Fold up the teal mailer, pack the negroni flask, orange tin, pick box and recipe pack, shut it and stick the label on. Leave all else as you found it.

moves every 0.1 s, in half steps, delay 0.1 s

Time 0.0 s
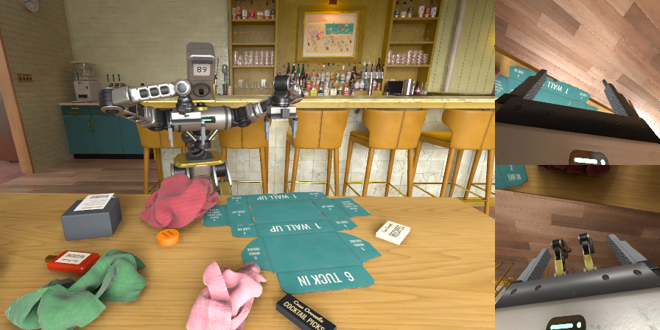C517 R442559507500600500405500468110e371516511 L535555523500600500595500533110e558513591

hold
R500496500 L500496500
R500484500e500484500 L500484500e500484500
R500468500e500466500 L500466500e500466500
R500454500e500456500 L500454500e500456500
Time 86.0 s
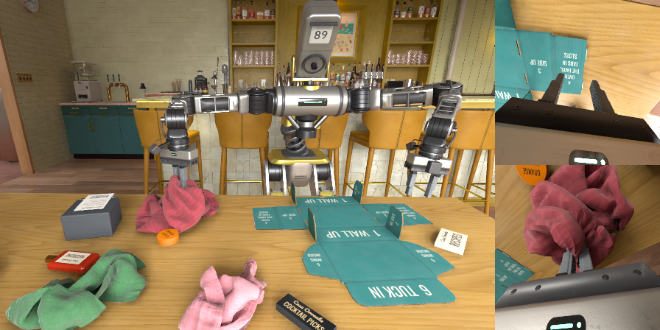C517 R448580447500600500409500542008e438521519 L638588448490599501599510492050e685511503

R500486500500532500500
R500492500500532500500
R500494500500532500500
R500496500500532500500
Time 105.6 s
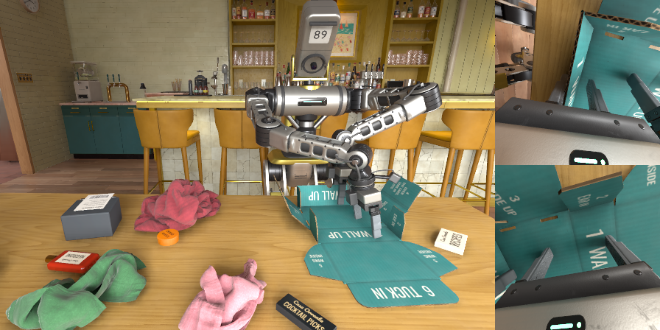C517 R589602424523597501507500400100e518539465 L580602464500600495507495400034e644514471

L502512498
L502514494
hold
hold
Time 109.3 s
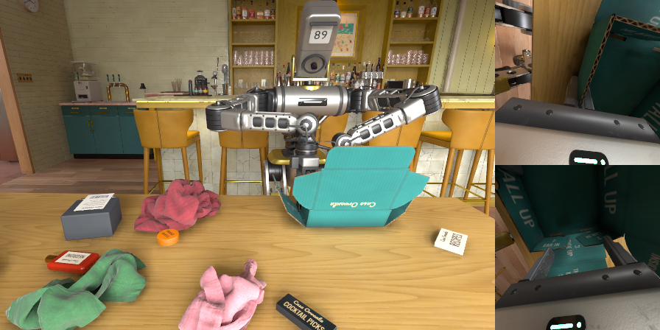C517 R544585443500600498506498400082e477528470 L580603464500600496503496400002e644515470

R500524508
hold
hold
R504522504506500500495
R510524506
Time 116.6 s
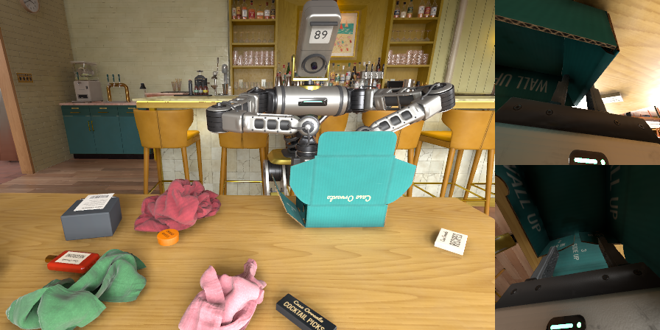C517 R546586444500600499507499400076e478529469 L599593441504588452600497503030e661514478

L512534500502500504486
L510540502504500504500e508514504
L512542502504498502500
hold
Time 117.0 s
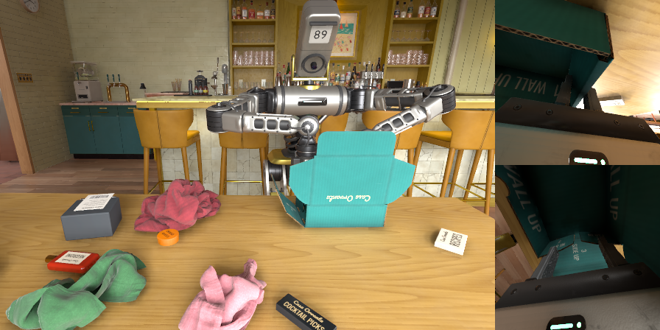C517 R546586444501600499507499400076e478529469 L600594441500587451600501502021e663514480

hold
L510542502
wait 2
L510530502
L508518502
L508508502
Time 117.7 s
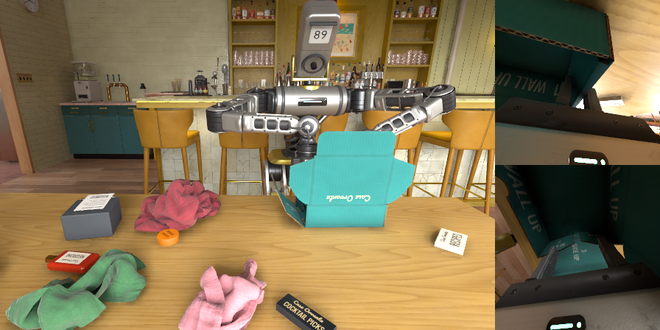C517 R546586444501600499507499400076e478529469 L600594441499587450600502502021e664515480

L508498502
R500522502 L508494502
L510492500
hold
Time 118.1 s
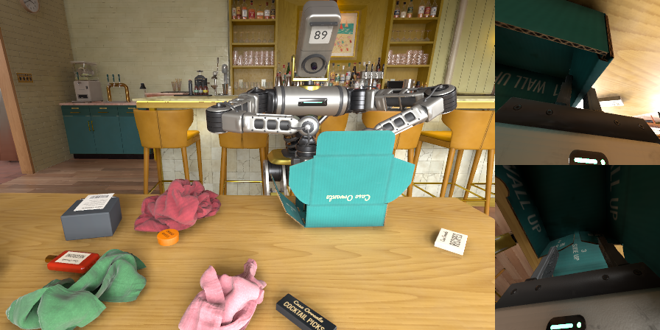C517 R546586444500600499507499400076e478529469 L600593441500588452600502503020e664514480

hold
hold
L510500498502500496493
hold
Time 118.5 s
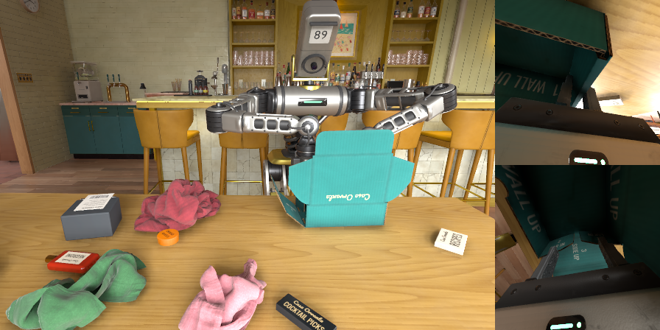C517 R546586444500600499507499400076e478529469 L600593441500588452600502503019e664513481

hold
hold
L506502498
hold
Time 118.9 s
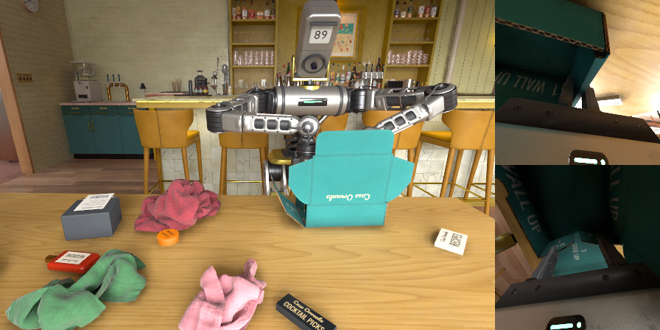C517 R546586444500600499507499400076e478529469 L601592441500588453600501503015e664513481

hold
L506514498500500498510
L506526498
L506530498
L504530500
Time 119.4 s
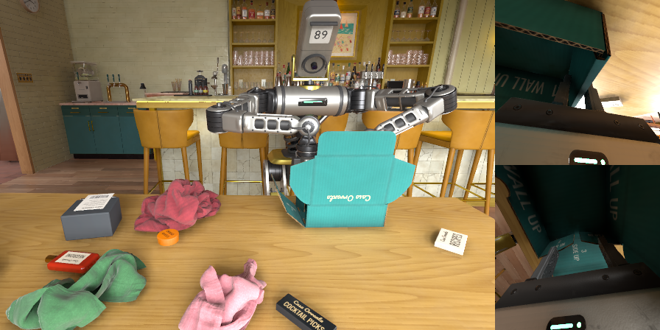C517 R546586444501600499507499400076e478529469 L601595441500588452600501503025e664516480

L506522500
L508516500502500496491
hold
hold
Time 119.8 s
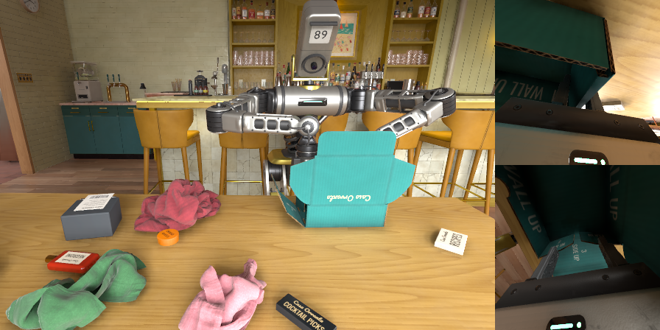C517 R546586444501600499507499400076e478529469 L600598441500588452600501502026e664517480

hold
hold
hold
hold
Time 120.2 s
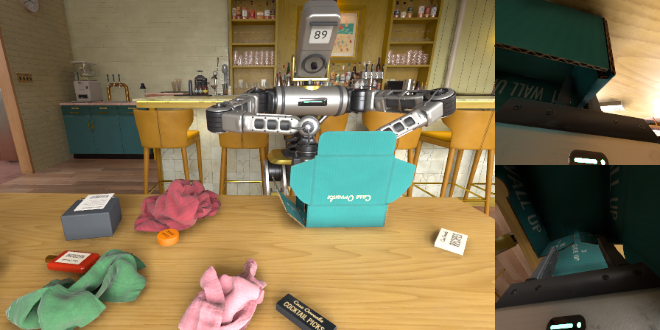C517 R546586444501600499507499400076e478529469 L601598441500588452600501502018e664517480

L516508500498498496500e504494502
L524508499496498496500
L528514499498498496500
L524522497
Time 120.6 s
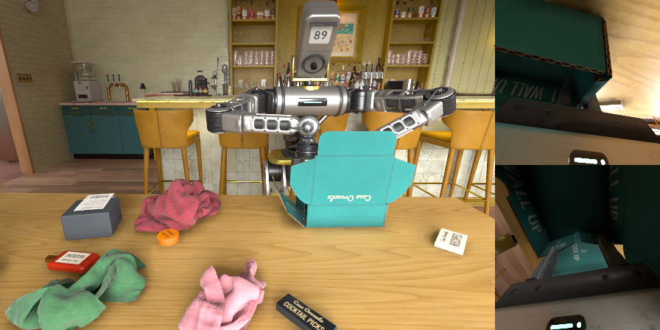C517 R546586444501600499507499400076e478529469 L602598441499587450600502501018e665517481

L516528496
L516534496
L518538496
L518542496
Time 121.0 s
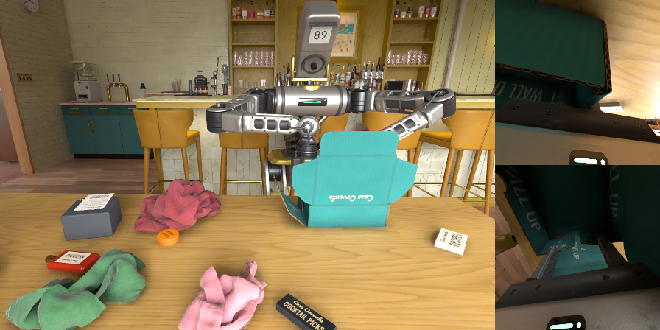C517 R546586444501600499506499400076e478529469 L602600441498586449600502501018e665518481

L518542496
hold
hold
hold
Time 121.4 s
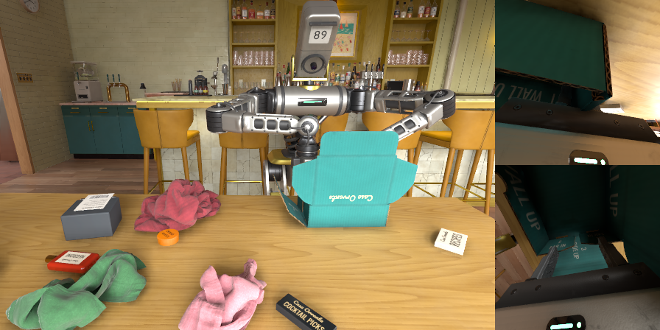C517 R546586444501600499506499400076e478529469 L602601441498587450600502501018e665519481

hold
R502504496500500500500 L500504496500500500500
hold
R500504496500500500500
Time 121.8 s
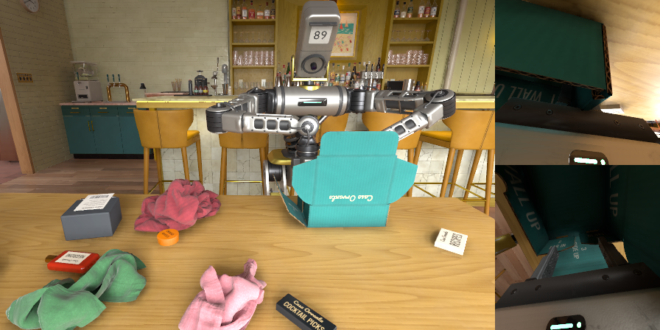C517 R546586444501600499506499400076e478529469 L602601441498588452600503501018e665518481

hold
hold
hold
R502518500502500502500 L512526496496498496500
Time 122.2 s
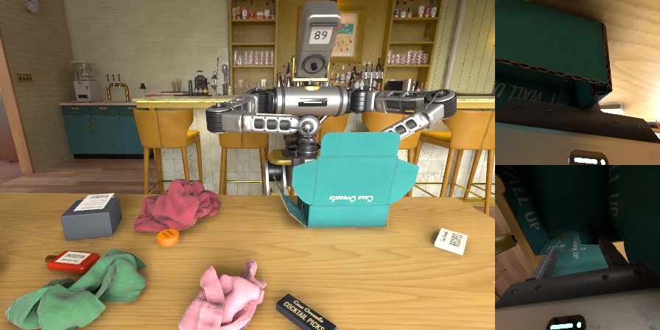C517 R546585444501600499506499400077e478529469 L602600441498588452600503501017e665518481

R500528502 L522542494494496492500
R500530504504500502500 L522546494
L522546496
L522544496496496494500
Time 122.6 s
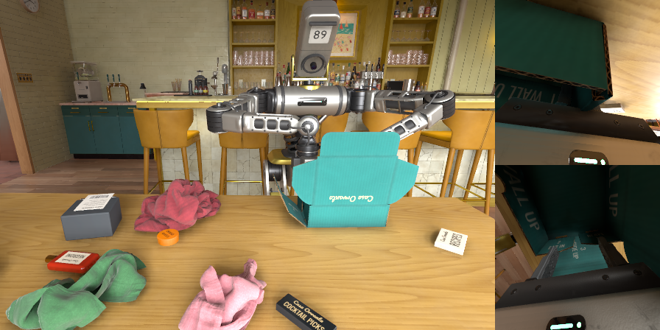C517 R546586444501600499506499400075e479529469 L602601441498587450600502501018e665519481

hold
hold
L524544495
L528546495
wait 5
L522536496
L518528498e494510496
